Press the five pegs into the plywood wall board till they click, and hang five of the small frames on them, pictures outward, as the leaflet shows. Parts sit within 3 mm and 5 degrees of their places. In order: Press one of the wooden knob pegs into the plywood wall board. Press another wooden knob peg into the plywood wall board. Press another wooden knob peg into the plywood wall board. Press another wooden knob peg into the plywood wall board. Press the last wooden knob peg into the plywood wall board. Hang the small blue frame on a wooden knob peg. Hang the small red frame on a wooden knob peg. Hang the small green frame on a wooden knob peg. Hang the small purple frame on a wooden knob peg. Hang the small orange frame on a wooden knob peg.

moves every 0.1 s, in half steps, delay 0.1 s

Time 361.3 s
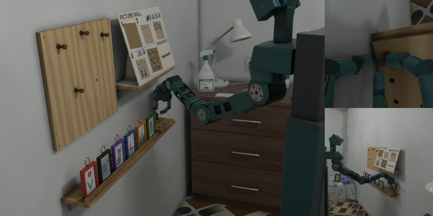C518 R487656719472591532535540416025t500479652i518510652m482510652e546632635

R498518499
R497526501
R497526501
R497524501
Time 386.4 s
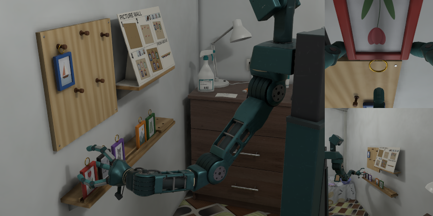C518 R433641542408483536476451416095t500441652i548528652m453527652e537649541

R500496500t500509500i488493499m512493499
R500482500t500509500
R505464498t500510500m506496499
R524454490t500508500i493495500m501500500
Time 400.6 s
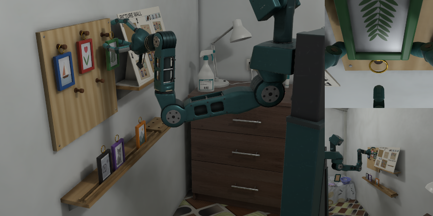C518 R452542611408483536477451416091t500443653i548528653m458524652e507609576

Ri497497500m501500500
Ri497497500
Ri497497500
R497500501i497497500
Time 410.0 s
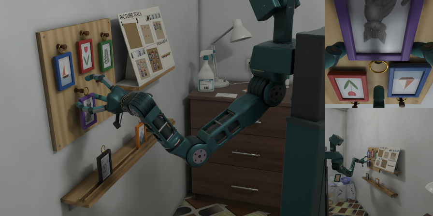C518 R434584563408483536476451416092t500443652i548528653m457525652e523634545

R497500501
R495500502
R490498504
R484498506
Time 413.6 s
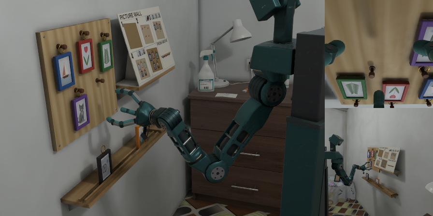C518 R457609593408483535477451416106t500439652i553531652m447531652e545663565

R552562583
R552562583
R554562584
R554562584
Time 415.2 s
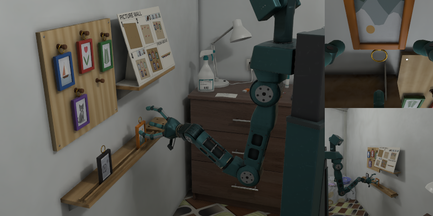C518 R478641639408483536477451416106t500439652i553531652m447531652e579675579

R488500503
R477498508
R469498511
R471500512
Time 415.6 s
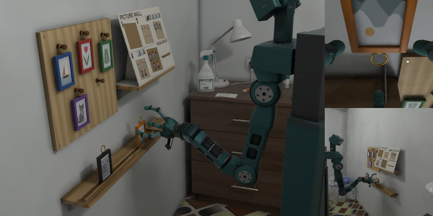C518 R474641640408483536476451416106t500439652i553531652m447531652e576675581

R482500507
hold
hold
hold
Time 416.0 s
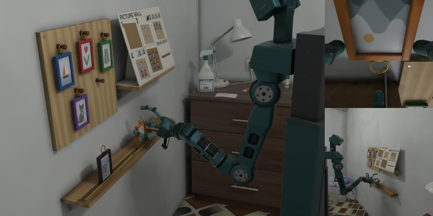C518 R472641641408483536476451416106t500439652i553531652m447531652e574674582

Rt500504500i495497500m505497500
hold
Ri495497500
Rt500502500i497498500m503498500
Rt500502500
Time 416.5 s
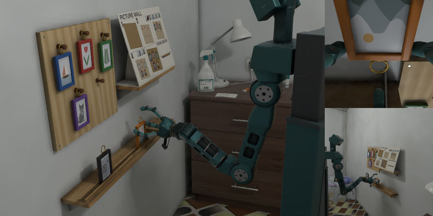C518 R472641641408483536476451416097t500442652i549528652m452528652e574674582

Rt500498500i499499500m501500500
Rt500502500i494497500m505497500
Rt500506500i490494500m509495500
Rt500509500i487493499m512493499
hold
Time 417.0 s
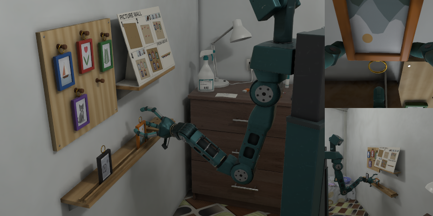C518 R472641641408483536476451416090t500442652i546527652m458524652e574674582

R500490500t500510500
R501472498t500508500i492495500m499500500
R512458492t500506500i494496500m497502501
R531456478t500505500i495497500m495503501
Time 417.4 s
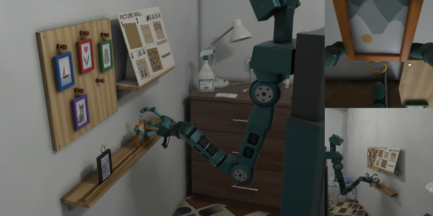C518 R472637641408483536476451416085t500443653i546527652m464521652e572674582

R528454455t500504500i496497500
R502448429i496497500m496502500
R473442415t500503500i496497500
R461438412i496497500
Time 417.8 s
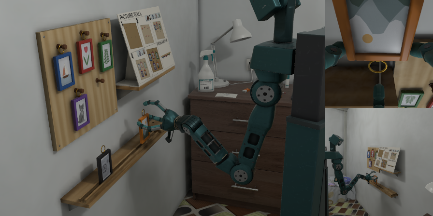C518 R475628630408483536476451416089t500443653i547527653m459524652e569673580

R459430417i497497500m498501500
R458424424
R455420431t500502500i497498500
R453416437
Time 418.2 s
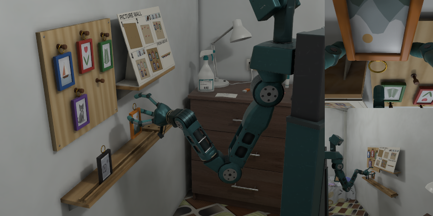C518 R467613614408483536476451416091t500442652i547527653m457525652e552667575

R452414443
R454412446502498501500t500503500i496497500
R454412446t500504500i496497500m501500500
R455412446i496497500
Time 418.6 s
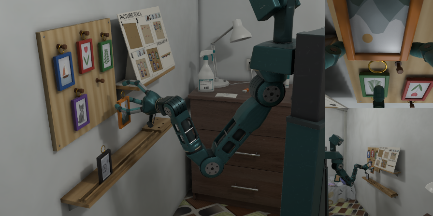C518 R457596602408483536477451416091t500442652i547527653m457525652e534654568

R454428459i496497500
R452456484i496497500
R462484502t500503500i496497500
R482496507i497497500
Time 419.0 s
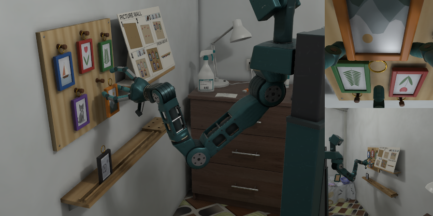C518 R448584595408483536476451416091t500442652i547527653m458524652e524644565

Rm499500500
hold
hold
R497500501i497498500
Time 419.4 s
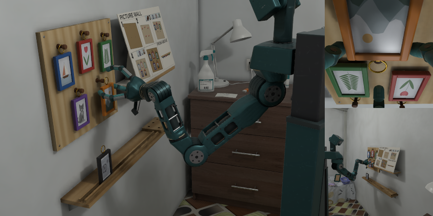C518 R447583596408482535477451416091t500442652i547527653m457525652e524644565

R492500503
R488498503i496497500
R482498506
R479500509i496497500
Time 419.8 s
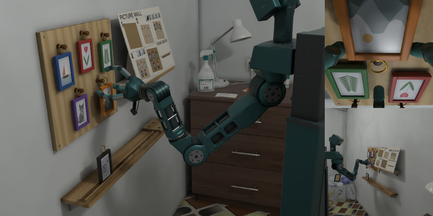C518 R445583596408482535477451416091t500442652i547527653m457525652e524643565

R478502510i496497500
R482504507i496497500
R485508505i496497500
R490510502
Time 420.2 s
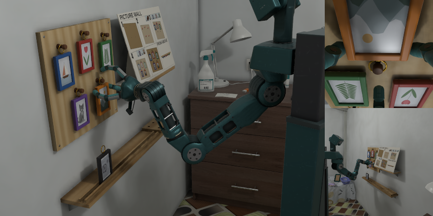C518 R441584598408482535477451416091t500442652i547527653m457525652e523642567

R495510502
hold
R499502502
hold
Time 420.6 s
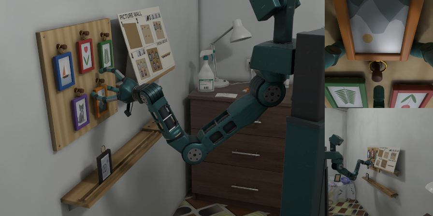C518 R439586598408482535477451416091t500442652i547527653m457525652e523643567

hold
Rt500502500i497498500
Rt500501500i499499500
Rt500499500i501500500
Rt500499500i501501500m499501500
Rt500498500i502501500m498501500
Rt500497500i502501500m497502500
Rt500494500i505503500m493504500
Rt500497500i504502500m491505500
Rt500499500
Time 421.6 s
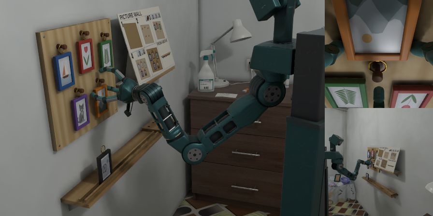C518 R439586598408482535477451416101t500437652i551530653m453527652e523643567

Rt500502500
R503500499
R518500493
R537502485
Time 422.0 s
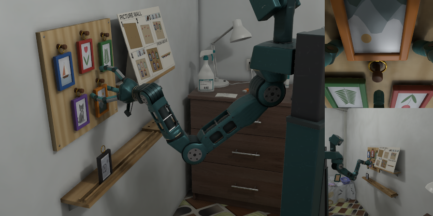C518 R441586598408482535477451416106t500438652i553530653m447530652e524644567

R555508478
R563520474
R571534471
R573546470
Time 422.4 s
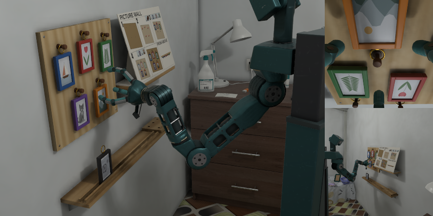C518 R451588594408482535477451416106t500438652i553530653m447531652e530650563

R575550471500502500500
R572548474
R557538478
R539526484
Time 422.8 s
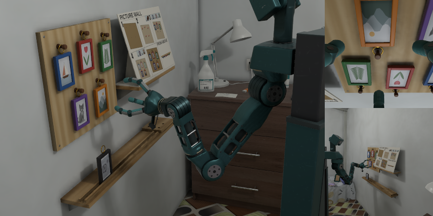C518 R467599588408482536476451416106t500438652i553530653m447531652e543660560

R519514491
hold
hold
hold
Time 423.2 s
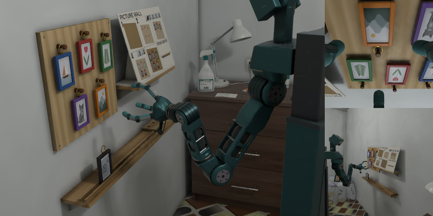C518 R470601587408482536476451416106t500438652i553530653m447531652e545662560

hold
hold
hold
hold
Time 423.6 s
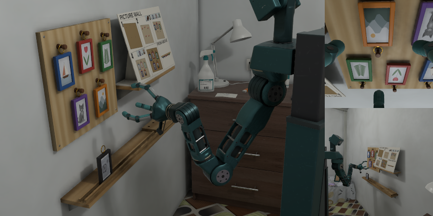C518 R470601587408482536476451416106t500438652i553530653m447531652e545662560

hold
hold
hold
hold
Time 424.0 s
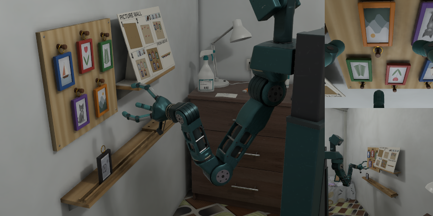C518 R470601587408482536476451416106t500438652i553530653m447531652e545662560

done
